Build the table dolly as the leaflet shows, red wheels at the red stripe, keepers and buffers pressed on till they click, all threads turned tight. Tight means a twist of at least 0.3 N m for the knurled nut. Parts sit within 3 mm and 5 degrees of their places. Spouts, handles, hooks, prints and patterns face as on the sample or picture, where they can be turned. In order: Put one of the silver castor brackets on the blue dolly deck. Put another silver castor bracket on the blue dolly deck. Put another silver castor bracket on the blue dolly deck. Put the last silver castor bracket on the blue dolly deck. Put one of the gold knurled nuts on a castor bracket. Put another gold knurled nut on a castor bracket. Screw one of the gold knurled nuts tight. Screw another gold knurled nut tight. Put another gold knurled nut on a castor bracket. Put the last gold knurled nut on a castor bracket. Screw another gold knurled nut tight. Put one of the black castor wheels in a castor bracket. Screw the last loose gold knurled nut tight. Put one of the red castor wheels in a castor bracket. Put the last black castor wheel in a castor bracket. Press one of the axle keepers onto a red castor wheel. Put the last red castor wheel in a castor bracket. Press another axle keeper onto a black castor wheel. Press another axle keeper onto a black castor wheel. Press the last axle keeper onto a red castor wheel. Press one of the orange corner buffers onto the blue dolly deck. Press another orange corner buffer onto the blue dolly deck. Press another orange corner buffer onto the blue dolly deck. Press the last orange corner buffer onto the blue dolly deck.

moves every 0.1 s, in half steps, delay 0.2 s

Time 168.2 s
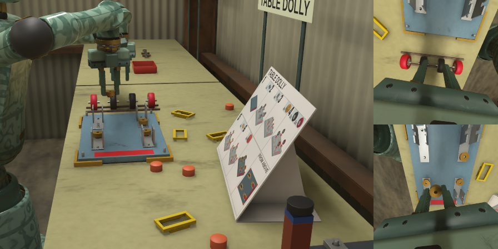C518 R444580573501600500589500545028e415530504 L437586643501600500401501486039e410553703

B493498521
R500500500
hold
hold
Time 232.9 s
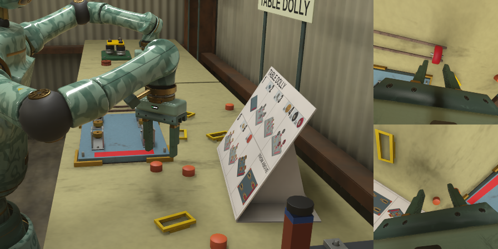C518 R487595488500600501418500557057e434556437 L467596653500600500598500518038e400531677

R520524402500540500500
R518526406500538500500 L498498498
R516528417498528498500 L498500500
R514528431498518498500
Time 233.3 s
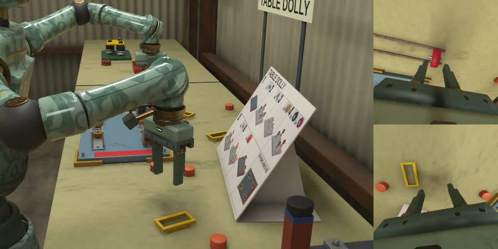C518 R492601466500600501439499580057e427557432 L467597654500600500598500518038e400532678

R509526452
R506524471500502500500
R502514486
hold
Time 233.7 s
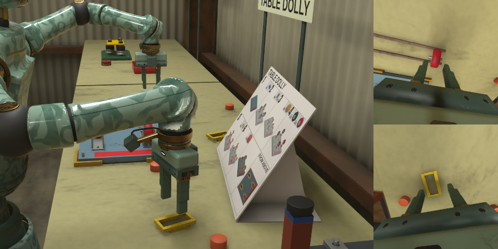C518 R495607452500600501449500586057e425559431 L467597654500600500598500518038e400532678

hold
hold
hold
hold
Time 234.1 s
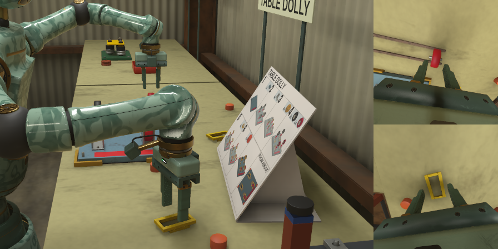C518 R495609451500600500449500586057e425559431 L467597654500600500598500518038e400532678

hold
R502516502 L498508498
R502530502 L498518498498498500500
R500530502 L500524500
R500520500500502498500 L500524500
R500512500 L498522498
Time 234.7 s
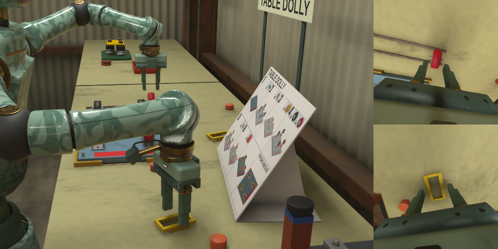C518 R496613451500600500449500586057e425561431 L467600654500600499598500519038e400533678

R498508498 L498518500
L498514500
L498508500
hold
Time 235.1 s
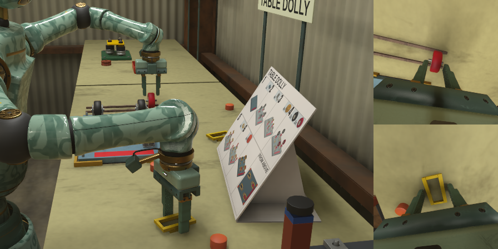C518 R496616451501600500450500587057e425562431 L467605654500600499598500519038e401536678

L500500500
hold
hold
R500498500500500500460 L498498500500500500462
R500498500500500500460
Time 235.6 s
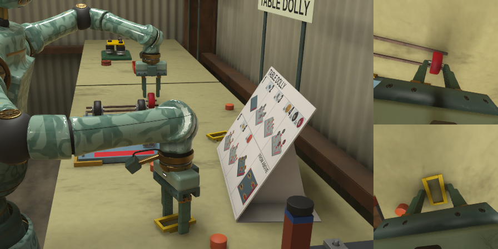C518 R496616451501600500450500587057e425562431 L467606654500600499598500519038e401536678

R498500500500500500460
R498500500500500500490
R498500500500500500490
R500500500500500500490
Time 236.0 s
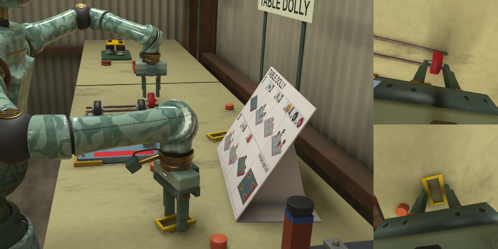C518 R496616451501600500450500587042e425562431 L467605654500600499598500519022e401536678

hold
hold
R498496502 L500496498
R489480510500498500500 L497474494
R481462521500492500500 L492448489
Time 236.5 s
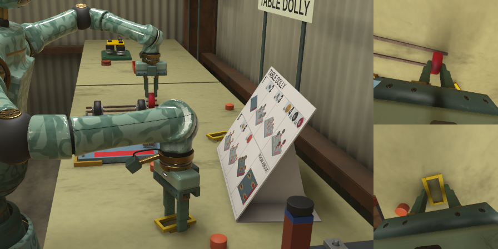C518 R495615452501600500450500587042e425562431 L467605653500600499598500519022e401536678

R464454544500476500500 L481430470
R449458564500458500500 L472424448
R440464572500448502500 L463438429e493450483
R437466576500442502500 L455454414
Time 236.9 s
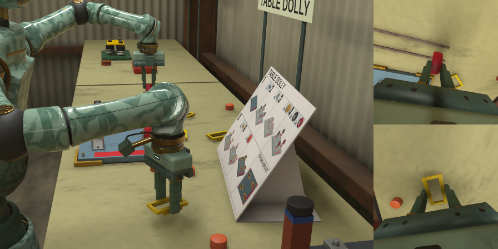C518 R488607461501600500435501576042e422559429 L463592647500600499598500519022e398529677

R437468578500440502500 L452470408
R435468581500440502500 L451480404
R436470582500440502500 L453486402
R435472581502440502500 L455488400
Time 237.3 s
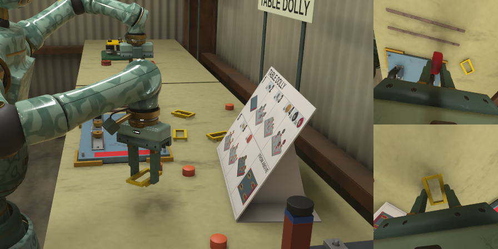C518 R474600477501600499409501541042e421557428 L454585627500600500598500519022e399520673

R437474578502440502500e525488517 L460490397
R439474578500442502500e534488521 L464492394
R446476569500454502500e536490525 L470494395
R454480559500466502500 L474494395
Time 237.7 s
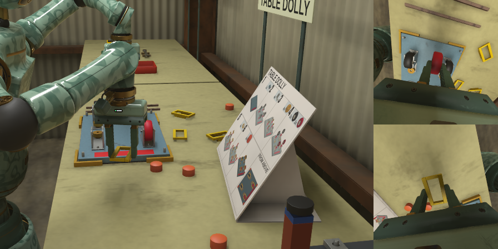C518 R461594494501600500400501497042e426555432 L446583605500600500598500519022e405512662

R462484546502482502500 L477494390
R473488532502494502500 L483496389e535474408
R487494518 L487498389
R495498505 L490498390
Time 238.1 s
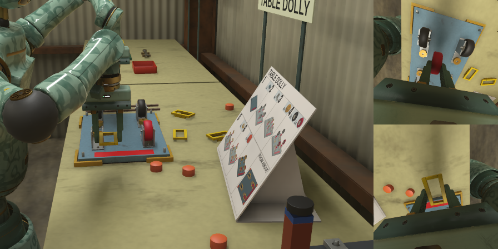C518 R452590505500600500402500481042e433554437 L441582578500600500598500519022e413506644

L492500392
L492502394e531516412
L492506404e527522423
L492508420
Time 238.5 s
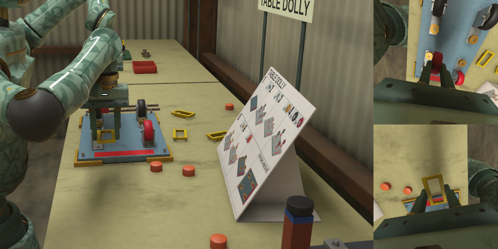C518 R452590505500600500402500481042e433554437 L440582555500600500598500519022e420506623

L491512441
L492514459
L495508479
hold
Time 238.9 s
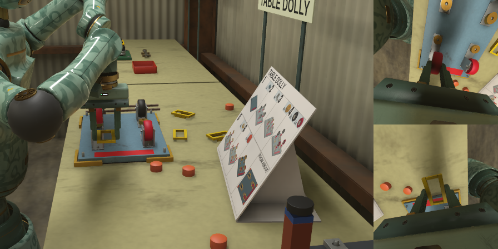C518 R452590505500600500402500481042e433554437 L439584544500600500598500519022e422509611

hold
hold
L500500500
hold
hold
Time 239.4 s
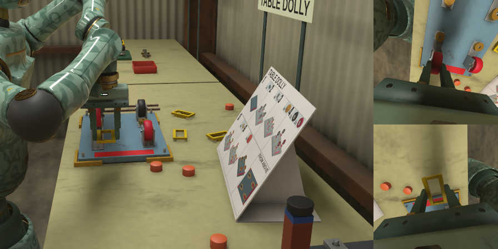C518 R452590505500600500402500481042e433554437 L439585544500600499598500519022e423509611

hold
L496508501
L496518501502502500500
L498524500
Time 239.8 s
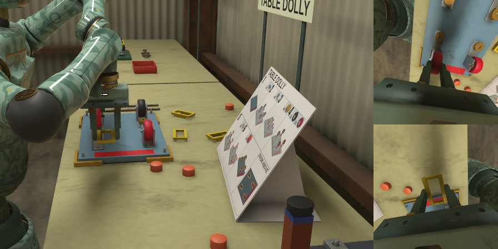C518 R452590505500600500402500481042e433554437 L439586544500600499598500519022e423509611

L498524500
L498522500
L498520500
L498518500
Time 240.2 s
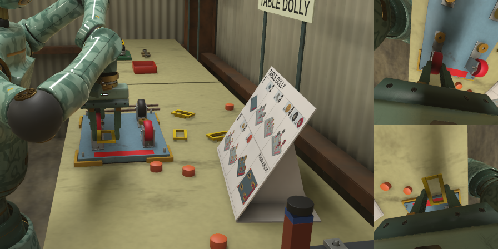C518 R452590505500600500402500481042e433554437 L439591544500600500598500518022e425512610

L498516500
L500514500
L498510500
L498508500
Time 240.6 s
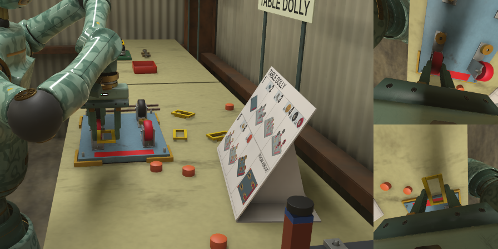C518 R452590505500600500402500481042e433554437 L439596544500600500598500518022e426514609

L500506500
hold
hold
L498500500500500500536
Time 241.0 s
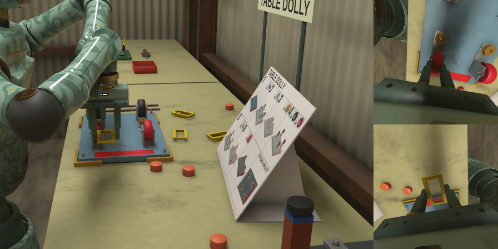C518 R452590505500600500402500481042e433554437 L439597544500600500598500518022e426515609

hold
hold
hold
L500494500
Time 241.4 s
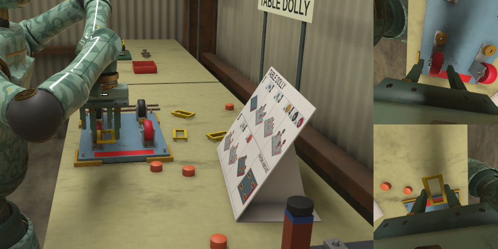C518 R452590505500600500402500481042e433554437 L439597544500600500598500518058e426515609

L500472502
L503452508e484472513
L521446531500496500500
R497498505 L539450559500490500500
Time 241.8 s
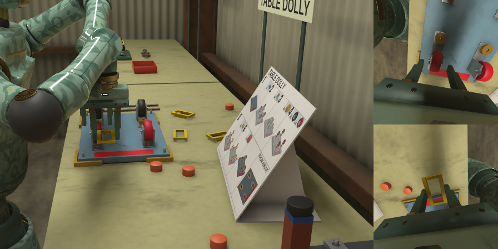C518 R452590505500600500402500481042e433554437 L439592544500600500598500518058e425512610

R492496529 L552464577500482500500
R484492555 L557478584500478500500
R475488577 L560490588500476500500
R469488592 L560496588500476500500
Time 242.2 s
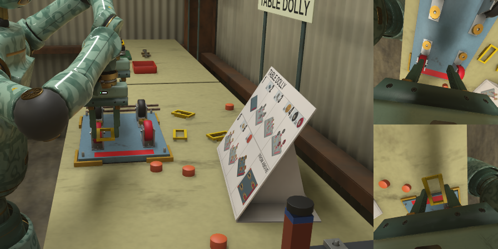C518 R449589513500600500402500481042e438554442 L451583562500600499595500532058e422509624

R468492596 L560498588500476500500
R470494594 L562500588502476500500e492508544
R472498583 L559502586502476500500
R476502570502502500500 L559502586502476498500e500524542
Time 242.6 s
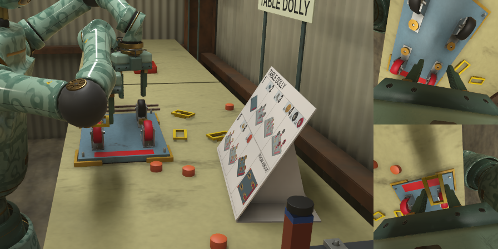C518 R443588532500600500402500481042e453554463 L463583580499600499588501547058e421512636

R484510553 L559504586500476498500e505534544
R489516534 L559504586500476500500e505530532
R494512515 L559508586502476500500e504530526
L559512584502476498500e510540525
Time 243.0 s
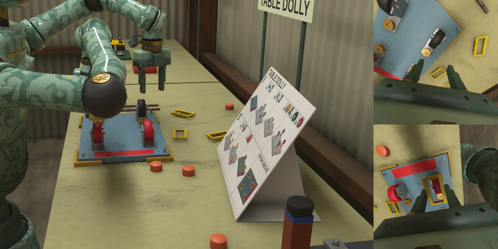C518 R439590544500600500402500482042e457556476 L476584600499600499578501563058e422518645

L559520584502476498500e513544520
R498498500 L557528582502476500500
L554542575500476500500e519552503
L548554564500478498500e521560503
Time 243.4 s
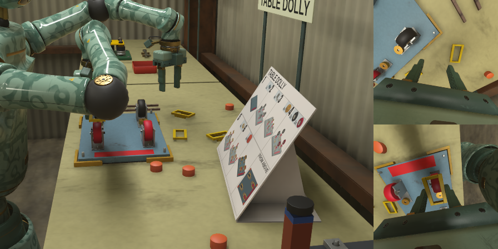C518 R438590544500600501402500482042e458557477 L489589619499600500565501576058e424527649

L534564550502484498500
L523564531502490498500
L512552514
L505538503
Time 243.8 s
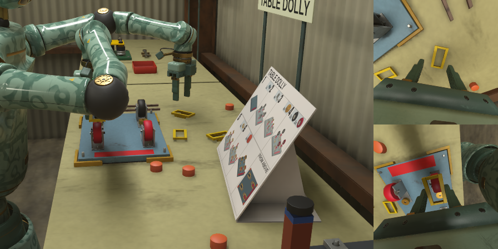C518 R439590544500600501402500482042e458557477 L497603631499600500555501584058e428539649

L502520498
L500506498
hold
hold
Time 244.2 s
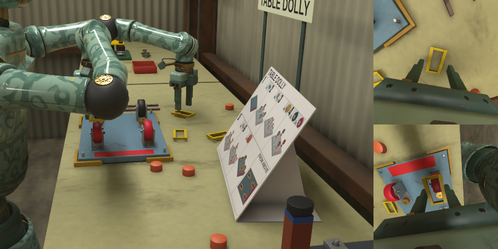C518 R438590544500600501402500482042e457557477 L497608631500600500554500584058e428543649

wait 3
R496500499500498498500 L498516500
R496502499 L498530500
R496508501 L498530500
R498512500 L498522500
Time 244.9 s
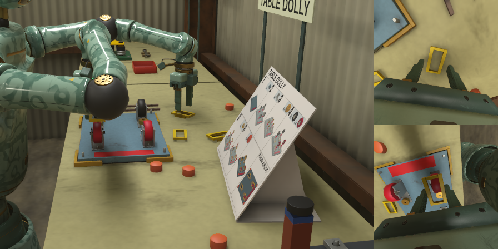C518 R438591544501600501402501481042e458557477 L497611631500600500554500584058e429545649

R498514498 L498512498
R498518498 L500506500
R498518500 L500504500
R500516500
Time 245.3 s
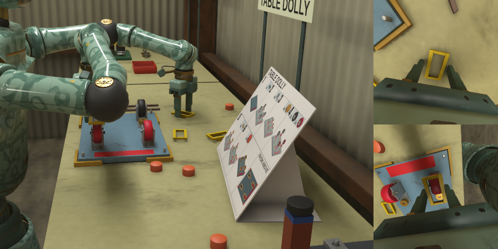C518 R438594544501600500402501481042e457559476 L497615631500600500554500584058e429547649

R500514500
R498512498
hold
hold
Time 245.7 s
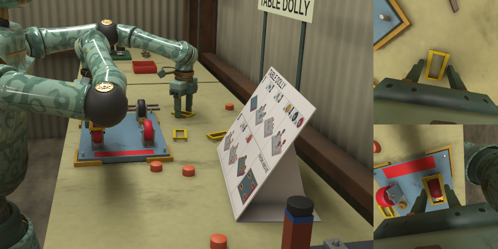C518 R438597544501600500402501481042e457561476 L497616631500600500554500584058e429547649

hold
R500504500
R500510500
R498512500
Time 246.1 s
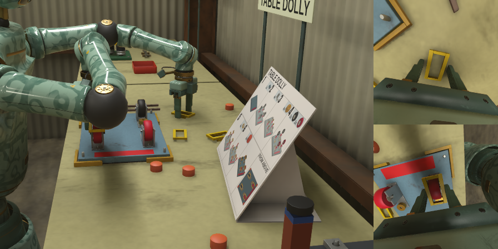C518 R438599544501600501402501481042e457562476 L497616631500600500554500584058e429547649

R498516500
R500522500
R500528498
hold
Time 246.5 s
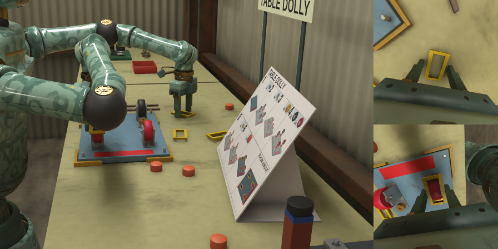C518 R438599544500600501402500481042e457562476 L497616631500600500554500584058e429547649

hold
hold
hold
R500522500
R500514500
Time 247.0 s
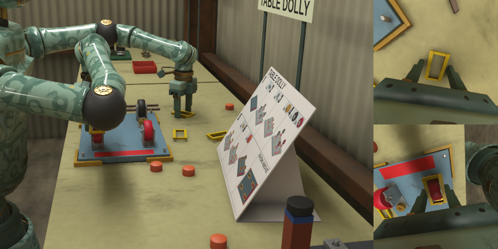C518 R438599544500600501402501481042e457562475 L497616631500600500554500584058e429547649

R500504500
R500496498
R500494498
hold
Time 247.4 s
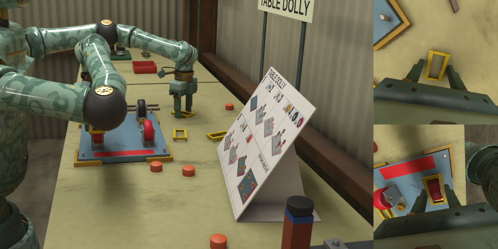C518 R438599544500600501402500481042e457562476 L497616631500600500554500584058e429547649

hold
hold
hold
R500494500498500500515 L498498498500500500460
L498498498500500500460
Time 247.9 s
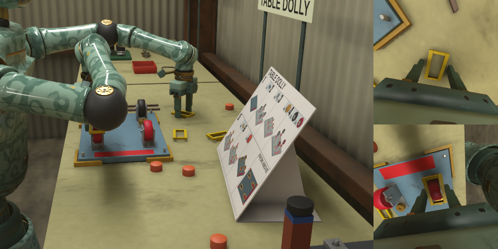C518 R438599544500600501402500481042e457562476 L497616631500600500554500584058e429547649

L498500500500500500460
L498502502500500500490
R500488500 L496488499500502500490
R502466502 L491468493500506500490
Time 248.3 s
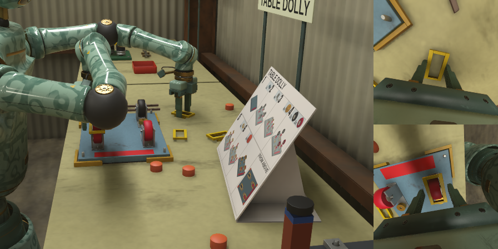C518 R438598544500600500402500481057e457561476 L497616631500600500554500584042e429547649

R516452514 L482450487500522500500
R542452534500502500500 L468442476500548500500e483460519
R562464549500504500500 L461442469500564500500
R573480558500506498500 L456444466500570500500
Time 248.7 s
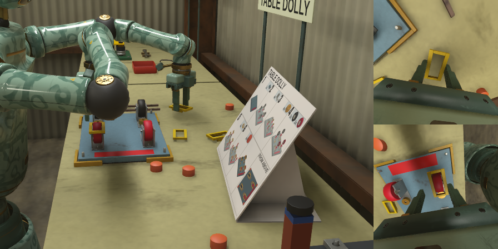C518 R445588549500600500402500482057e458555479 L492605627500600500574499567042e426540652

R578496561500508498500 L456448466500568502500
R580504561502508498500 L459450468498562502500
R580510559502506498500 L463458471498546502500
R580514561502506498500 L470468476500524502500
